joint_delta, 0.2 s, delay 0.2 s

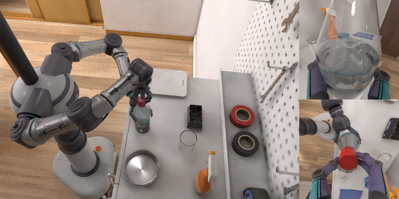R joints 119 -1 78 51 -60 -98 37, 384 5 241, 0 0 -100, 97 26 0, 26, tips 0 -21 95, 8 16 96, -8 16 96. L joints 73 46 87 112 -11 7 -5, 385 -2 128, 48 -86 -17, -87 -49 0, 60, tips 0 33 96, 8 -39 98, -8 -38 97. Torso joints 276. Camera 462 -508 997, -5 57 -82, 99 11 1

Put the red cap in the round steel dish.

R473504553501448475038485t500534479i500471484m500470484 L497500501496500496501485t500464490i500520501m500543492 T501
